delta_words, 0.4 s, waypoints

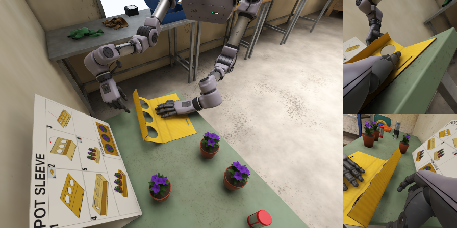R -237 528 522, 29 95 10, 22 3 -98, 47, tips 16 4 123, 24 88 125, 5 43 74, -11 40 66, -27 37 59. L -9 634 538, -41 91 1, 91 41 -3, 29, tips 56 -103 75, 30 -142 99, 5 -154 99, -20 -143 99, -45 -123 84. Base. Camera 1445, -3 75 66, 100 4 0

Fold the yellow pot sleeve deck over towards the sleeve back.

R right 6 down 4 away 2 open 1t500500500i500500500m500500500r500500500l500500500 L right 20 up 30 away 10 tipright 2t500500499i500499499m500500502r500499499l500499499 B500500500
